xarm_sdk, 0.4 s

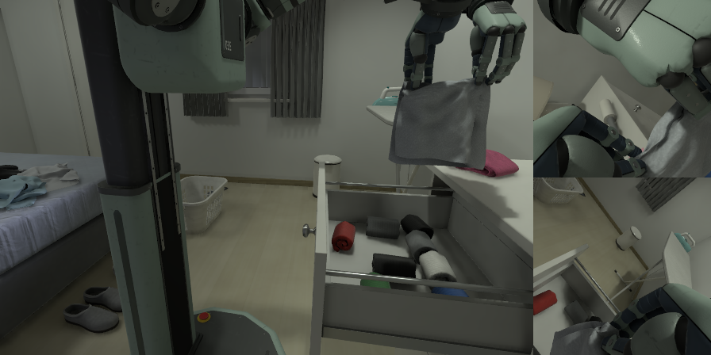R 460 -38 1056, 2 1 -100, -3 100 1, 0, tips 13 34 104, 17 48 105, 4 46 105, -10 41 103. L 562 -40 1066, 2 0 -100, -3 100 0, 0, tips 16 -32 105, 20 -44 106, 2 -40 106, -10 -38 103. Base. Camera 320 -607 1066, -19 93 -32, 98 20 0
right.set_servo_cartesian([460.2, -38.5, 1056.0, 179.4, 1.4, -178.6])
right.set_gripper_position(2)
right.move_thumb(13.3, 34.1, 104.1)
right.move_index(17.2, 47.9, 105.4)
right.move_middle(3.8, 45.9, 105.5)
right.move_ring(-10.4, 41.5, 103.1)
left.set_servo_cartesian([561.8, -40.0, 1065.7, -179.8, 0.9, -178.0])
left.set_gripper_position(0)
left.move_thumb(15.7, -31.5, 105.0)
left.move_index(19.7, -43.8, 106.1)
left.move_middle(2.1, -39.8, 105.5)
left.move_ring(-10.3, -37.9, 102.6)
base.move(0.0, 0.0, 0.0)

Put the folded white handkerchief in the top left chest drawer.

right.set_servo_cartesian([450.6, 34.9, 995.8, 180.0, 5.2, -177.7])
right.set_gripper_position(0)
right.move_thumb(15.3, 54.6, 94.3)
right.move_index(16.5, 35.1, 99.7)
right.move_middle(4.1, 39.6, 102.3)
right.move_ring(-10.8, 40.8, 101.9)
left.set_servo_cartesian([552.1, 34.1, 1005.8, -179.2, 5.2, -177.2])
left.move_thumb(15.2, -56.0, 93.9)
left.move_index(15.8, -27.6, 98.9)
left.move_middle(3.7, -33.5, 102.3)
left.move_ring(-10.3, -37.8, 102.6)
base.move(0.0, 0.1, 0.0)
